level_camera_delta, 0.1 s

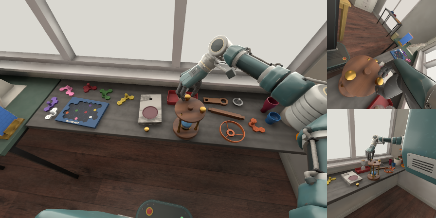R 107 462 419, -1 100 1, -94 -1 -34, 30, tips 15 24 124, 24 69 126, 6 70 125, -10 40 66, -22 40 60. Base. Camera 662, 0 80 60, 100 0 0

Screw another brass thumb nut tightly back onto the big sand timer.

R499500500501467500501t499500500r500500500l500500500 B500500500
